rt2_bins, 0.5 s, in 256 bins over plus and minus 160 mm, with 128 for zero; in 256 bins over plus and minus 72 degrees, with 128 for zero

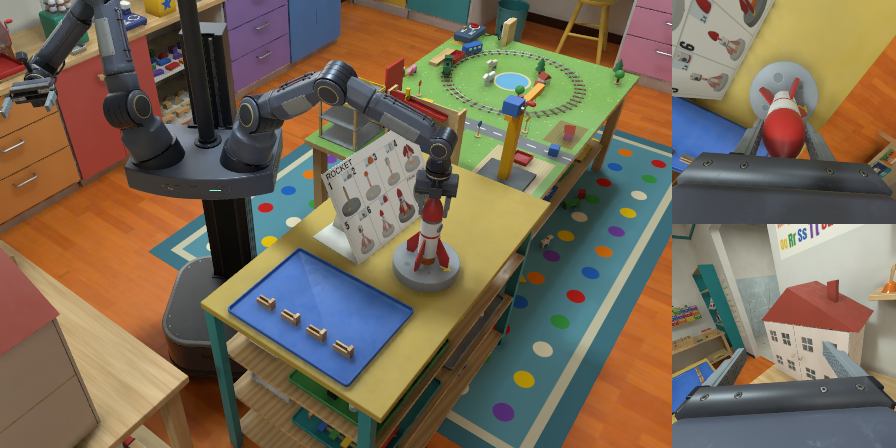R 185 -436 430, 98 18 -7, 18 -98 -10, 110. L 317 706 223, 0 0 -100, 15 99 0, 57. Base. Camera 1674 497 1328, -76 -3 -65, -5 100 0

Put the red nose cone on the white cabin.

0 128 128 128 128 128 128 0 127 129 128 128 128 19 147 128 128 128
